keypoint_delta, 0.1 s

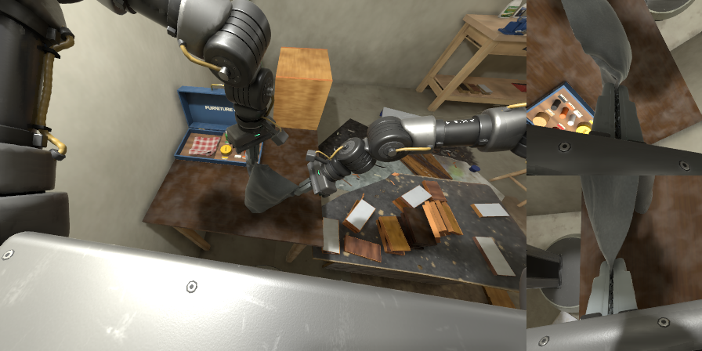R 118 519 286, -59 81 -5, -4 3 100, 2. L -29 389 321, -1 100 -2, -82 -2 -57, 2. Head 8 56. Camera 717, 0 83 56, 100 0 0

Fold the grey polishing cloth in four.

R503485494514511507515511498 L500504495500499490502500502
